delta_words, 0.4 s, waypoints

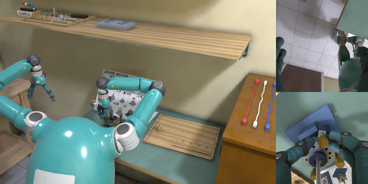R -198 832 1268, -2 100 5, -55 -5 84, 24, tips 0 -21 145, 12 20 147, -12 20 146. L -565 720 1312, 0 100 0, 98 0 -22, 126, tips 0 75 145, 12 -74 147, -12 -74 147. Camera 1815, 0 46 89, 100 0 0

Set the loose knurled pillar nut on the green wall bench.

R left 1 near 1 tipaway 2 cw 14 tipright 5 open 2t500499500i500501500m500501500
